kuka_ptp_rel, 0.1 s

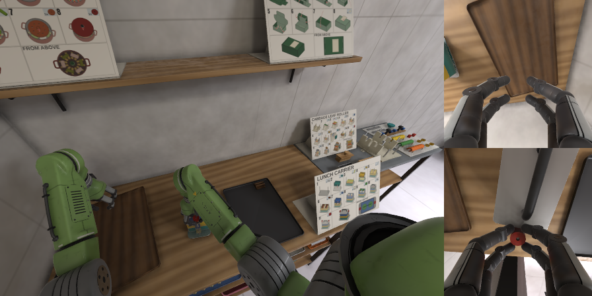R joints -23 -21 95 28 135 127 -118, 468 -35 1019, 0 0 -100, 10 -99 0, 10, tips 19 -13 147, 18 13 147, -18 13 147, -18 -13 147. L joints 10 8 64 49 122 145 12, 592 290 1110, 17 3 -99, 16 99 6, 27, tips 18 21 147, 18 -21 147, -18 -22 147, -18 22 147. Torso joints 826. Base. Camera 114 -27 1683, 72 -25 -65, -32 -95 0

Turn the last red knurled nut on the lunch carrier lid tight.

R: GRIP(1.7)
R: SET_thumb({thumb_x 0.0, thumb_y 2.1, thumb_z 0.0})
R: SET_index({index_x 0.0, index_y -1.9, index_z 0.0})
R: SET_middle({middle_x 0.0, middle_y -1.9, middle_z 0.0})
R: SET_ring({ring_x 0.0, ring_y 1.9, ring_z 0.0})
L: GRIP(27.1)
